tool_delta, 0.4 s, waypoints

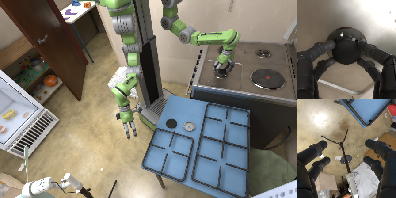R -230 772 415, -3 93 -37, 38 -33 -87, 69, tips 18 -43 147, 18 42 147, -18 42 147, -18 -42 147. L 399 790 841, 0 100 0, -99 0 -14, 41, tips 19 28 146, 18 -28 146, -18 -30 146, -18 30 146. Base. Camera 1659, -12 76 63, 99 16 0

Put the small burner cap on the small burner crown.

R500500500500501500501t500499499i500501500m500501500r500499500 L500500503500500500503t500501500i500499500m500499500r500501500 B500500500
